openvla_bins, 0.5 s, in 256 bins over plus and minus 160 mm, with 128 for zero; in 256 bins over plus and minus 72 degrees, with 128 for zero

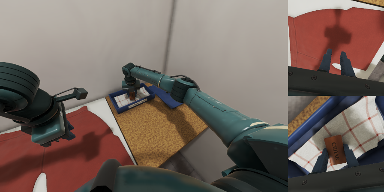R -83 -6 679, -2 65 76, 99 -8 10, 38. L -242 118 312, -12 63 77, 53 70 -48, 22. Base. Head -17 40. Camera 1270, 0 -77 -64

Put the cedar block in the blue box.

128 134 134 128 128 128 69 128 128 128 128 128 128 51 128 128 128 128 128
